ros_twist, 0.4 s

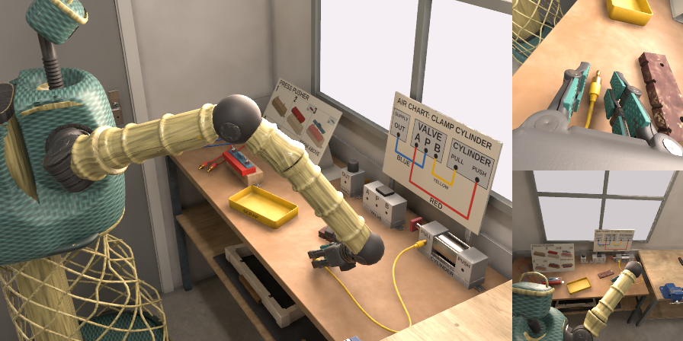R 709 -443 37, -25 75 -61, 95 31 -1, 34. Camera 205 -1719 1109, 21 84 -49, 96 -27 -5

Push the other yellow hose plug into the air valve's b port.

twist: {linear: {x: 0.001, y: 0.001, z: -0.004}, angular: {x: 0.00, y: 0.00, z: 0.02}}
gripper: {position: 0.034}
